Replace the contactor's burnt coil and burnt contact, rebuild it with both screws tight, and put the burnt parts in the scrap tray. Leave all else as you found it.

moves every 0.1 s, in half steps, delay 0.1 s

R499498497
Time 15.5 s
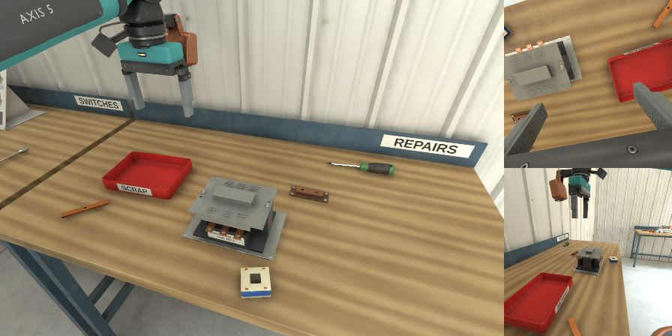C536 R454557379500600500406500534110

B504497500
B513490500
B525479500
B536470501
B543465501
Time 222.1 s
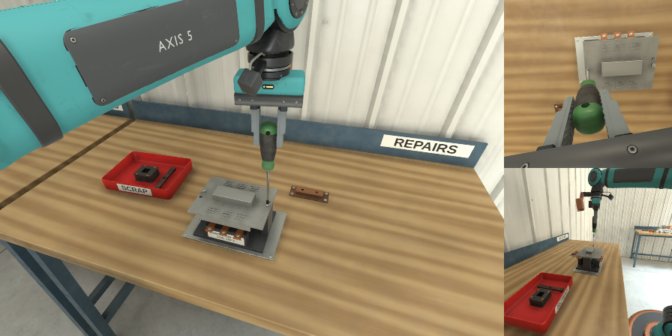C536 R507564357500600500403500525031

R494502500499632502500
R495502503497630501500
R495502503497630501500
R496502505497632501500
R497502503498632499500
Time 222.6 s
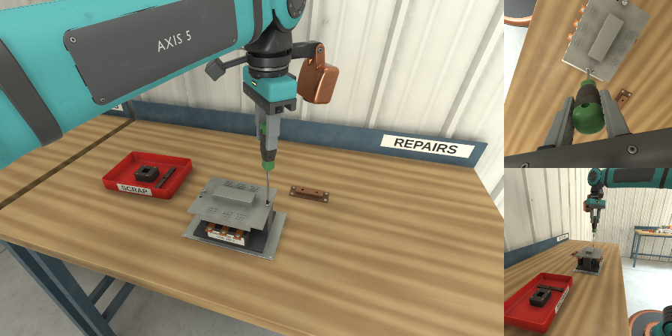C536 R507564358500600501470499595031

R499502504498632499500
R499502504499632502500
R501502503499632502500
R501502503499632502500
R501502503497630501500
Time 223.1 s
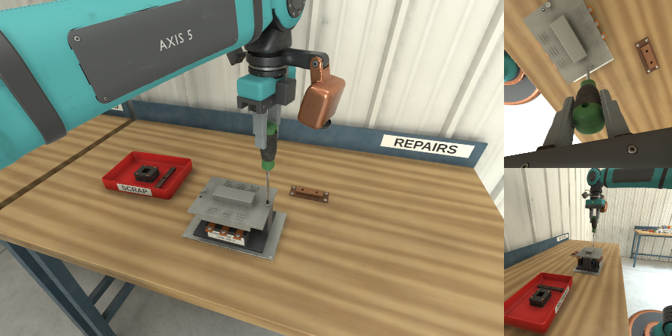C536 R507564359500600501566499575031

R502502501497632501500
R503502499499618502500
R501502498500578500500
hold
R498502499
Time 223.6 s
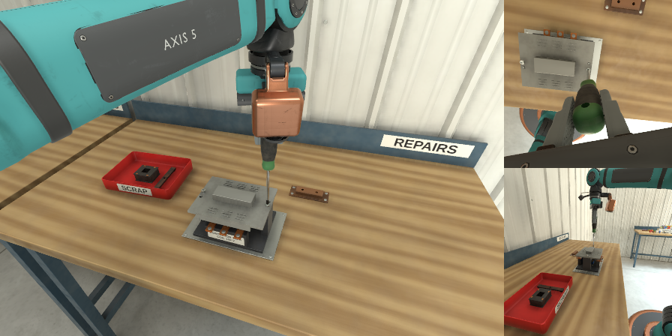C536 R508564360500600500600500502031

hold
hold
R498494499
R498486499500494500500
R496486499500456500500
R493490496500412500500
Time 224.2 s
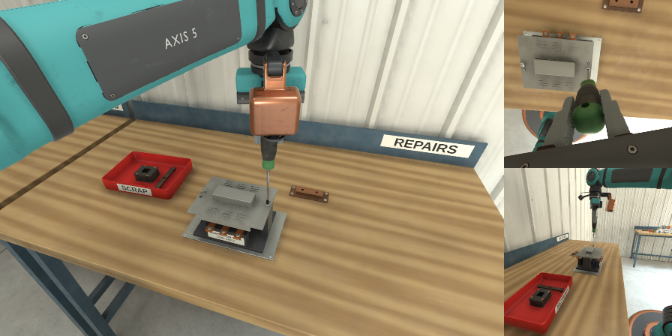C536 R508564360500600500600500501031

R493494496500382500500
R493496496500372500500
R493496496500370500500
R494498494500370500500
R496498492501372498500
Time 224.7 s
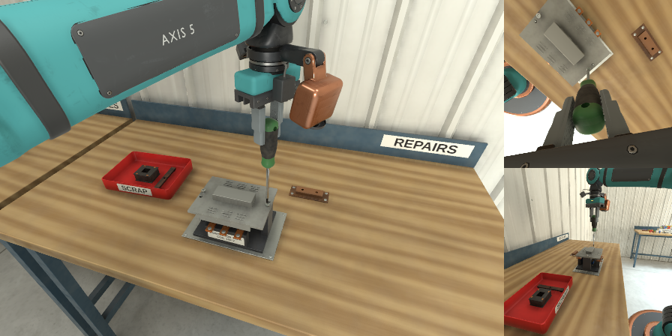C536 R507563359500600500566500575031

R496498492503372499500
R498496493502372501500
R498496493500370500500
R500498494500370500500
R500498494500370500500
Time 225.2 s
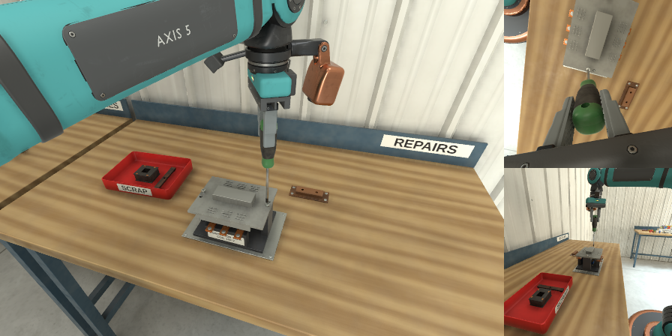C536 R506563358500600500471500596031

R503498492500370500500
R504496495500370500500
R504496495502370501500
R503496497502370501500
R505498497500372500500
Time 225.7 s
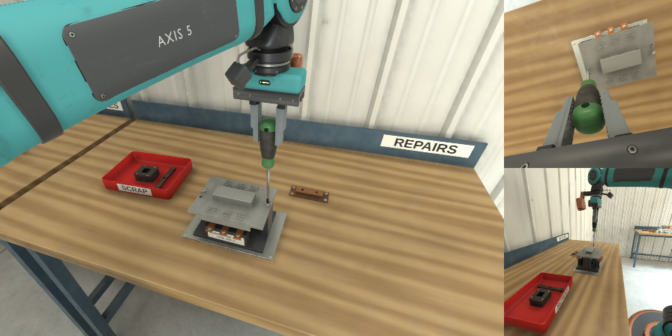C536 R507563357500600500403500525031

R504498499500372500500
R504498501500370500500
R502498501500370500500
R501496503500370500500
R501496503500370500500
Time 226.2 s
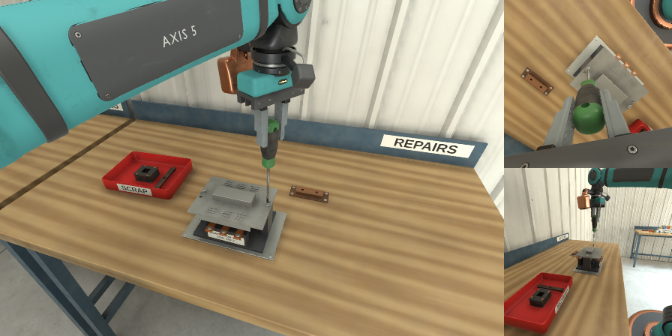C536 R508563358500600500428500431031

R501496504500370500500
R499498504500374500500
R499504502500408500500
R498512499
R499512497500522500500
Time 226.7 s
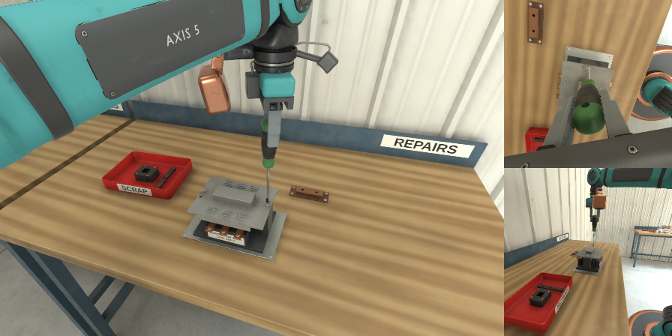C536 R509563359500600500516500401031

R497506495500578500500
R497504495498616499500
R498502493500628500500
R496502492500630500500
R496502492500630500500
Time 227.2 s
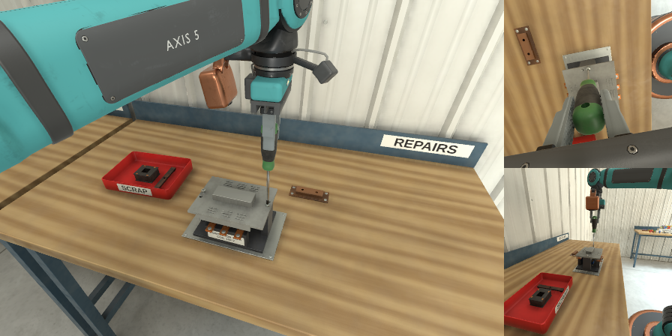C536 R509564358500600500464500407031

R494502494498632499500
R493502496498632499500
R493502496498632499500
R492502497498632499500
R492502497498632499500
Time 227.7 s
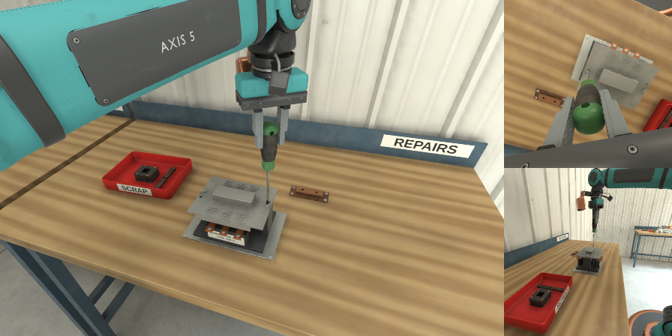C536 R508565357500600501402500482031

R494502500498632499500
R494502500497630501500
R496502501497630501500
R495502503497632501500
R495502503498632499500
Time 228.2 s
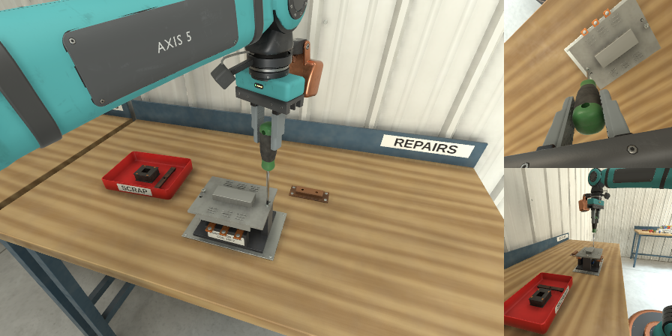C536 R507565358500600501433499574031

R497502503497632501500
R497502503497630501500
R499502504497632501500
R499502504497632501500
R501502503499632502500
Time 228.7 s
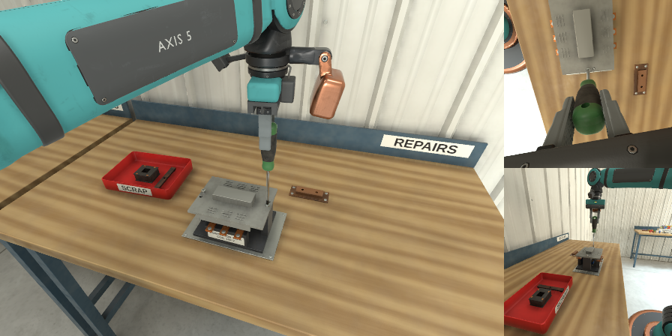C536 R507565359500600501529499596031

R501502503499630502500
R502502501499630502500
R502502501499630502500
R502496501499604502500
R500488500499560502500
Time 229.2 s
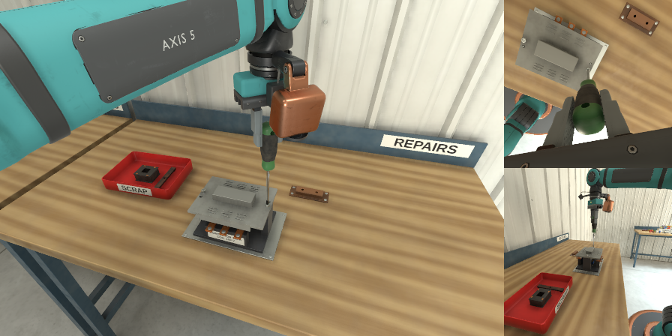C536 R507565360500600500597500526031

R498486499500494500500
R494488498500432500500
R493494496500390500500
R493496496500374500500
R493496496501370498500
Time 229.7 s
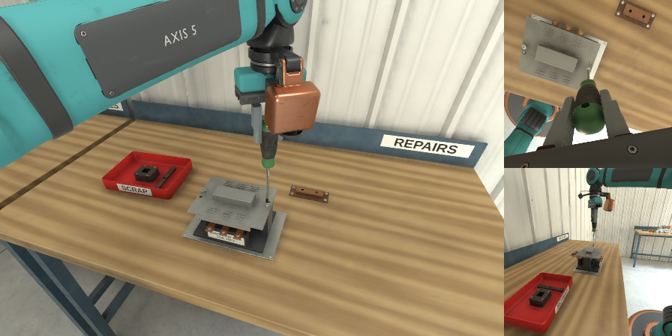C536 R507563360500600500594500535031

R494496494501370498500
R494496494501370498500
R496498492500372500500
R498498493500372500500
R498498493500370500500
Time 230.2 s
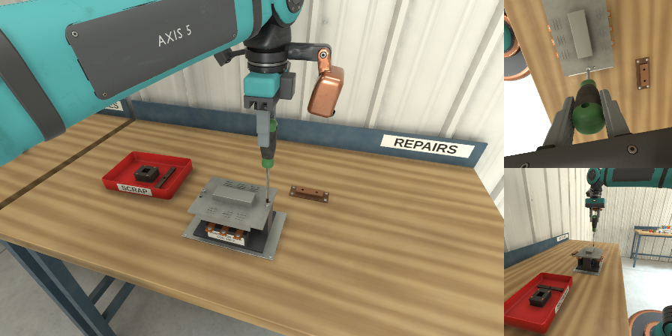C536 R506563359500600500519500598031

R498496493502370501500
R501496492502370501500
R503496492500372500500
R504498495500370500500
R503498497500370500500
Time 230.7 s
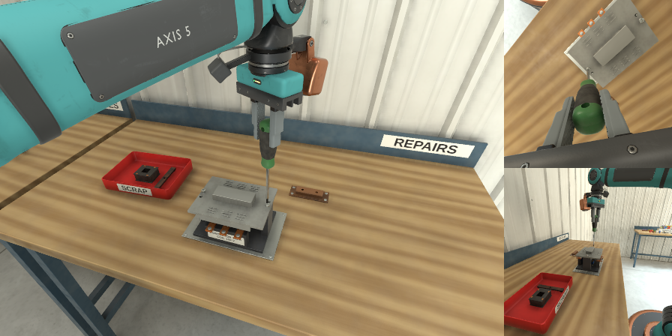C536 R507563358500600500426500568031

R503498497500370500500
R503496497500372500500
R504496499500370500500
R504498499500370500500
R504498501500370500500
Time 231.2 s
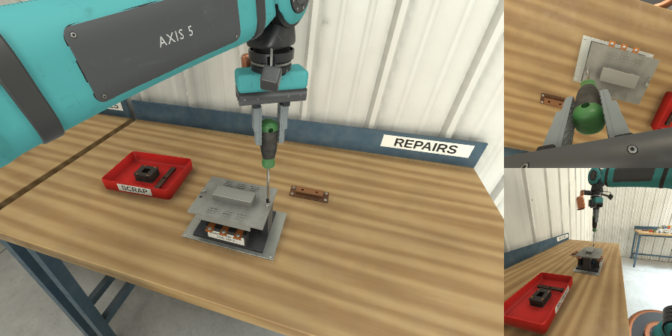C536 R508563357500600500404500473031

R502498501500372500500
R501496503499370502500
R501498503500370500500
R501498504500370500500
R499500504500392500500
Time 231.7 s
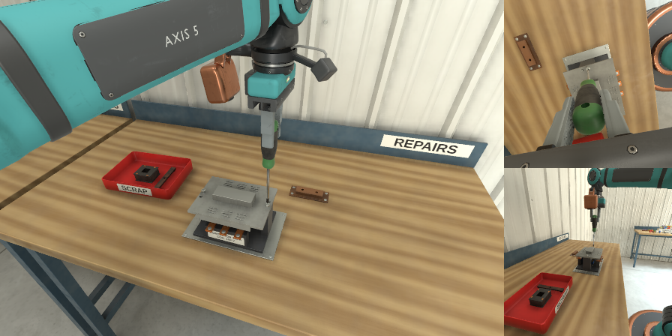C536 R509563358500600500473500404031

R497508501500434500500
R498512499
R499508497500494500500
R498502499
hold
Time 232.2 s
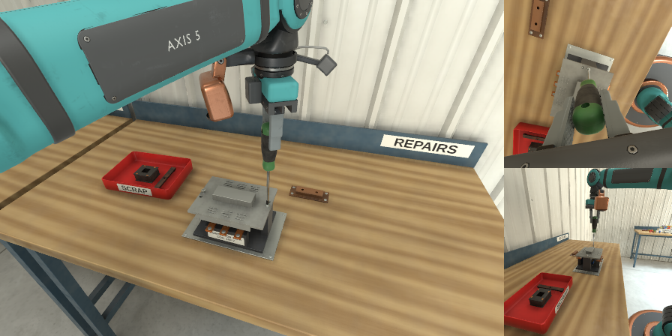C536 R509565359500600500522500403031

hold
hold
R497502495500546500500
R498502493500592500500
R498502493500624500500
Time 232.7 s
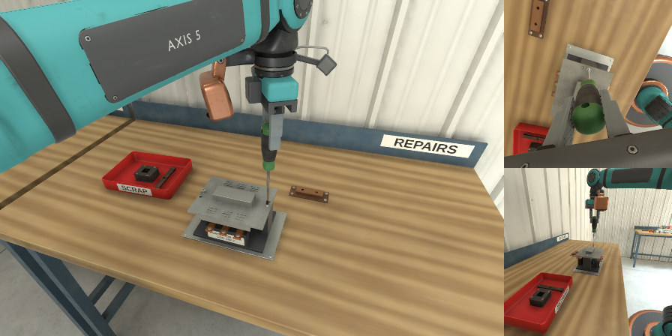C536 R509565359500600500517500401031

R496502492500630500500
R496502494500632500500
R494502494500632500500
R494502494500632500500
R493502496500632500500
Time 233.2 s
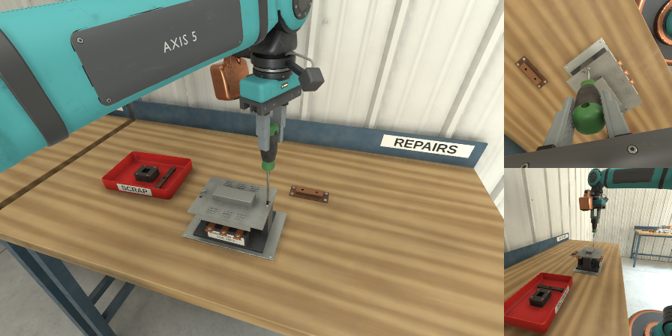C536 R508565358500600500427500432031

R493502496498632499500
R494502498497632501500
R494502500497632501500
R494502500498632499500
R494502500498632499500
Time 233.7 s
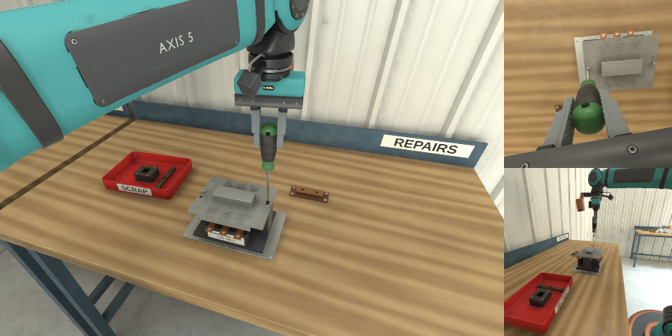C536 R507565357500600501404500527031

R494502500498632499500
R495502503497632501500
R497502503497630501500
R497502503497630501500
R497502503497632501500
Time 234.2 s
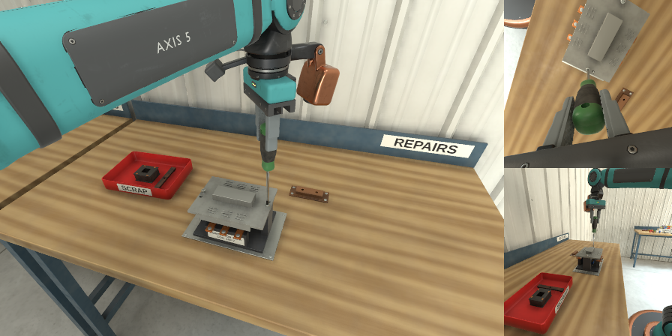C536 R507565358500600501472499596031

R499502504497632501500
R499502504497632501500
R501502503497632501500
R501502503499632502500
R502502501499632502500
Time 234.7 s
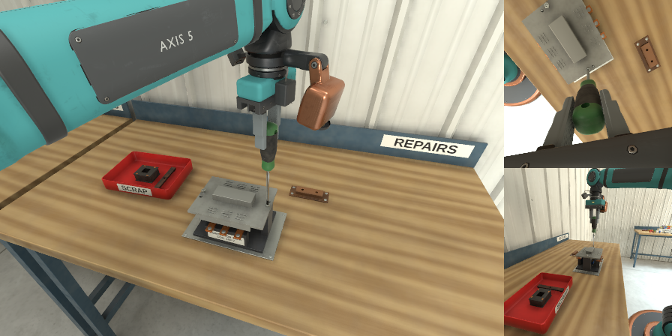C536 R507565359500600500567499574031

R502502501499628502500
R502494501499594502500
R500488500
R496486499500480500500
R495488496500422500500
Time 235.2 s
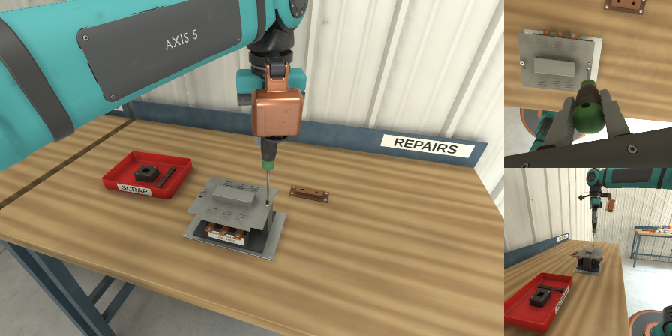C536 R508564360500600500600500502031

R493494496500386500500
R493496496500374500500
R493498496501372498500
R494496494501370498500
R496496494501370498500
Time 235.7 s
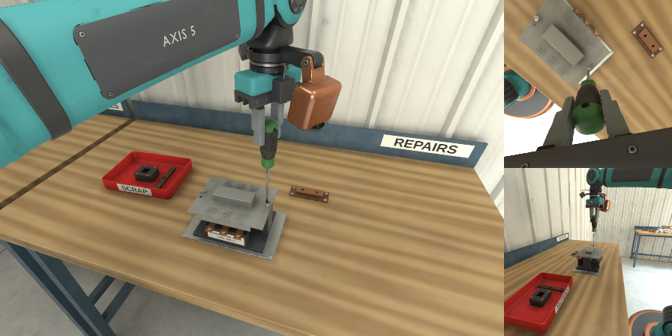C536 R507563359500600500569500572031

R496496492500370500500
R498498493500370500500
R499498491500370500500
R500498494502370501500
R500496494502372501500
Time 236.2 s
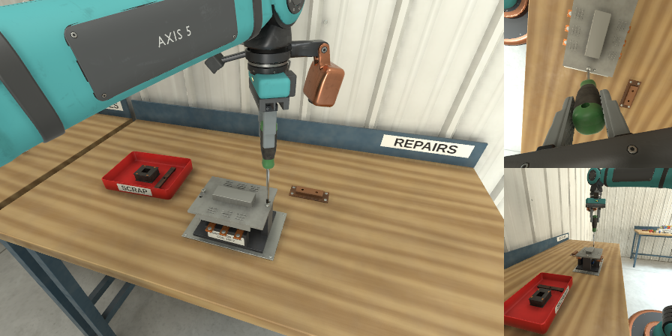C536 R506563358500600500474500597031

R502496494502372501500
R502498494500370500500
R504498495500370500500
R503498497500370500500
R505496497500372500500
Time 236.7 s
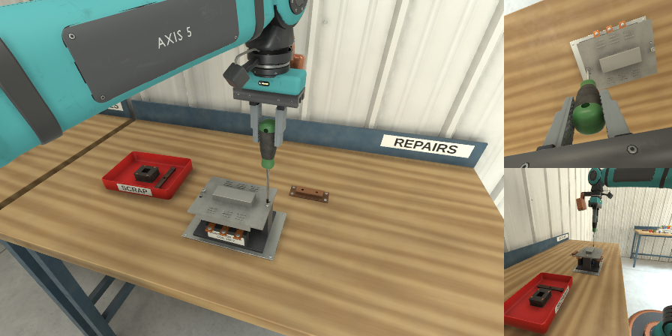C536 R507563357500600500404500529031

R504496499500370500500
R504498499500370500500
R502498501500370500500
R502498501500370500500
R501496503500370500500
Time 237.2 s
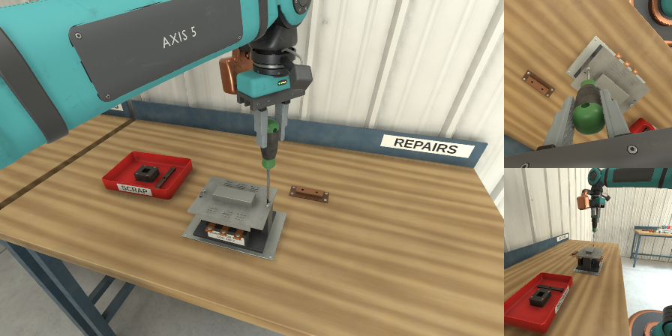C536 R508563358500600500425500434031

R501498504500370500500
R499498504500372500500
R499502504500400500500
R497510501500444500500
R499512497500508500500
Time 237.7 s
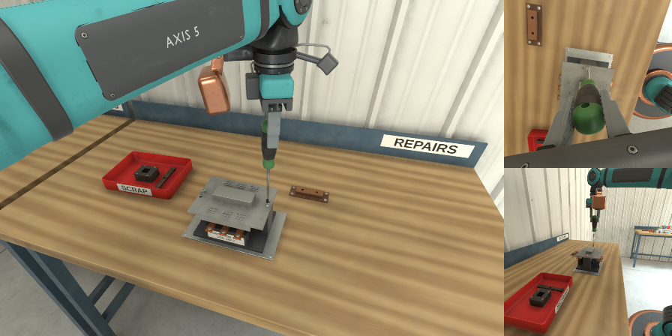C536 R509563359500600500514500401031

R497508495500568500500
R498502493500610500500
R498502493498626499500
R498502493500630500500
R496502494500632500500
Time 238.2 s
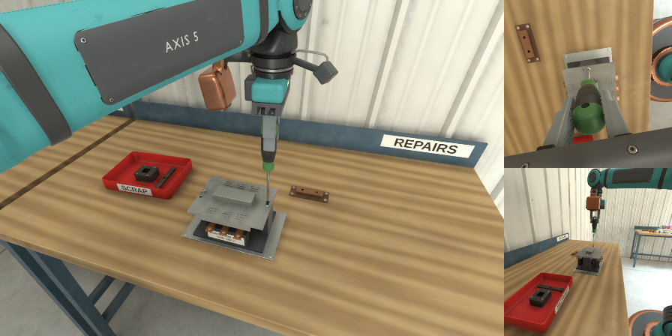C536 R509565358500600500467500405031

R494502494500632500500
R493502496498632499500
R493502496498632499500
R492502497497632501500
R492502497499632502500
